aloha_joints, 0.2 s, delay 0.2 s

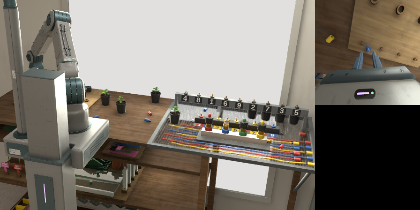R joints -31 48 20 92 -22 44 39, 457 394 72, 0 -1 -100, 38 -92 1, 27. Torso joints 599. Base. Camera -1423 -758 962, 89 23 -40, 26 -97 3
[-0.538, 0.844, 0.357, 1.611, -0.393, 0.765, 0.683, 0.24, 0.599, 0.000, 0.000, 0.000]

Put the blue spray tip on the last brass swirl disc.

[-0.554, 0.901, 0.331, 1.615, -0.411, 0.702, 0.696, 0.24, 0.599, 0.000, 0.000, 0.000]
